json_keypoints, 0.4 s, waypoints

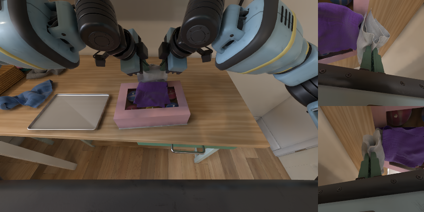R 565 -16 179, 52 32 -79, -83 -5 -56, 2. L 565 50 178, 55 -31 -77, 83 7 56, 2. Base. Head 0 52. Camera 203 0 403, 62 0 -79, 0 -100 0
{"right": {"points": [502.9, -54.1, 274.3, 574.5, -15.3, 185.5, 556.1, -16.3, 173.0]}, "left": {"points": [499.5, 87.3, 271.3, 574.7, 50.7, 184.5, 556.2, 49.2, 172.0]}, "base": [0.0, 0.0, 0.000], "head": [0.000, 0.908]}

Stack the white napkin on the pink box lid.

{"right": {"points": [452.8, -55.1, 237.4, 526.6, -16.7, 150.4, 510.0, -17.7, 138.3]}, "left": {"points": [449.7, 85.5, 235.0, 527.4, 50.1, 150.0, 510.7, 48.8, 137.8]}, "base": [0.0, -0.1, 0.000], "head": [-0.001, 0.908]}
